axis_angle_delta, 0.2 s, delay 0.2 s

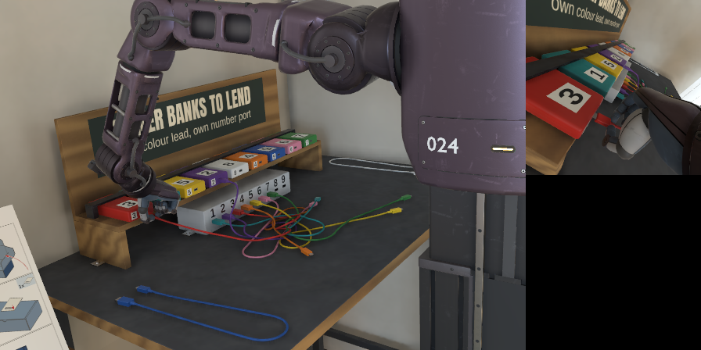R 1 -656 930, -8 -27 -96, -100 4 7, 1, tips 14 28 90, 16 46 92, 5 37 56, -8 34 50, -18 33 45. Base. Camera 712 174 1322, -76 -59 -29, -59 80 -9

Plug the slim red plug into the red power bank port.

position: 0.7 -0.3 0.5; rotation: -0.13 -0.95 -0.29 0.1; gripper: 0.0; thumb: 0.1 0.7 -0.3; index: 0.2 -0.8 -0.5; middle: 0.0 0.1 -0.2; ring: 0.0 0.1 -0.2; little: 0.0 0.1 -0.2
base: 0.0 0.0 0.0
